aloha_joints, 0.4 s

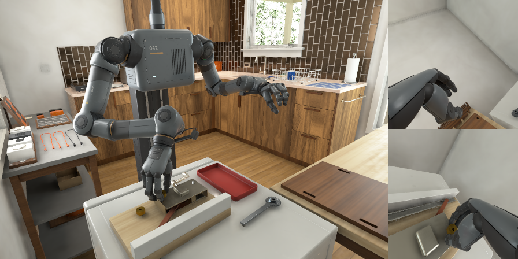R joints 7 31 -34 111 -8 -100 95, 497 -258 79, 2 1 -100, 52 -85 1, 25, tips 17 26 123, 25 67 125, 6 69 124, -13 40 66. L joints -25 34 1 137 50 -19 -15, 509 250 253, 70 -30 -65, -60 25 -76, 36, tips 17 -21 124, 26 -73 125, 6 -73 124, -13 -40 67. Torso joints 781. Camera 1046 -506 482, -78 53 -33, 57 82 -4
[-0.438, 0.598, 0.011, 2.383, 0.877, -0.336, -0.269, 0.37, 0.017, -0.021, 0.124, 0.026, -0.073, 0.125, 0.006, -0.073, 0.124, -0.013, -0.040, 0.067, 0.114, 0.540, -0.601, 1.929, -0.147, -1.747, 1.656, 0.26, 0.017, 0.026, 0.123, 0.025, 0.067, 0.125, 0.006, 0.069, 0.124, -0.013, 0.040, 0.066, 0.781]

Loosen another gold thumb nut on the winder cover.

[-0.439, 0.597, 0.011, 2.384, 0.876, -0.337, -0.269, 0.37, 0.017, -0.021, 0.124, 0.026, -0.073, 0.125, 0.006, -0.074, 0.124, -0.013, -0.040, 0.067, 0.097, 0.567, -0.602, 1.954, -0.136, -1.706, 1.617, 0.20, 0.018, 0.035, 0.121, 0.025, 0.060, 0.124, 0.006, 0.064, 0.123, -0.013, 0.041, 0.066, 0.781]
